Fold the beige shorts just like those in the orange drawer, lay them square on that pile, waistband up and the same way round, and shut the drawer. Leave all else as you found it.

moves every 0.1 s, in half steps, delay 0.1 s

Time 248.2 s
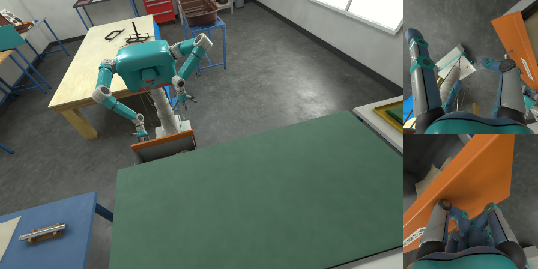C549 R360767460517567428477574563000t500491574i510500560m500503566r490500560e312670501 L443722511501600500535500406053t500534623i593500612m500467623r408500612e487632554

Rt500513540i503500461r497500460 B510500500
Rt500511540i504500463r496500459 B510500500
Rt500513540i502500463r496500461 B510500500
Rt500511540i503500461r495500459 B508500500
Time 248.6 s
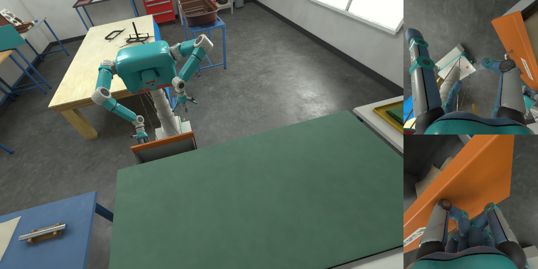C549 R361767456517567428477574563000t500491574i510500560m500503566r490500560e313670496 L444722507500600500535500406053t500534623i593500612m500467623r408500612e488632550

Rt500513540i504500463r494500461 B507500500
Rt500511540i502500463r496500461 B506500500
Rt500513540i503500461r496500459 B504500500
Rt500511540i502500461r494500461
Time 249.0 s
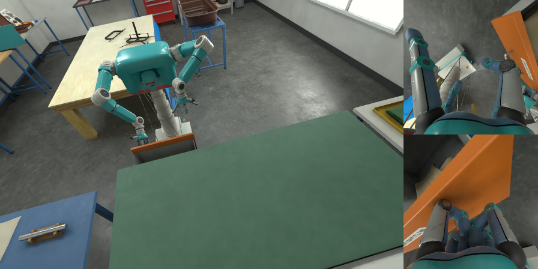C549 R362767453517567428477574563000t500491574i510500560m500503566r490500560e314670493 L444722504500600500535500406053t500534623i593500612m500467623r408500612e489632547

Rt500513540i502500463r497500460
Rt500511540i501500462r496500459 B502500500
Rt500513540i502500461r495500461 B503500500
Rt500511540i504500463r497500460 B504500500
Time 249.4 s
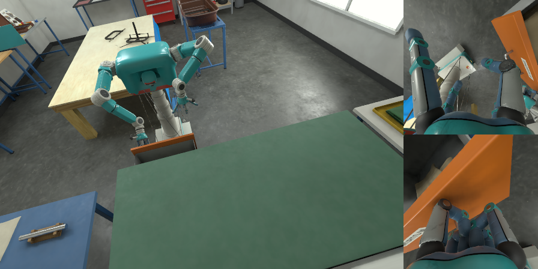C549 R362767452517567428477574563000t500491574i510500560m500503566r490500560e314670493 L445722503501600500534500406053t500534623i593500612m500467623r408500612e489632546

Rt500513540i501500463r496500459 B506500500
Rt500511540i502500461r496500461 B507500500
Rt500513540i504500463r495500460 B508500500
Rt500511540i501500463r494500461 B509500500
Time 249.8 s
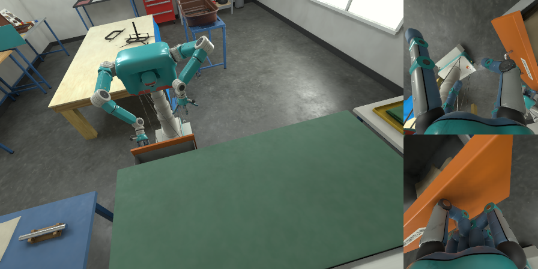C549 R362767450517567428477574563000t500491574i510500560m500503566r490500560e314670490 L445722501501600500535500406053t500534623i593500612m500467623r408500612e489632544

Rt500513540i502500461r497500461 B510500501
Rt500511540i504500463r496500459 B511500501
Rt500513540i502500463r494500461 B511500501
Rt500511540i502500461r497500461 B510500501
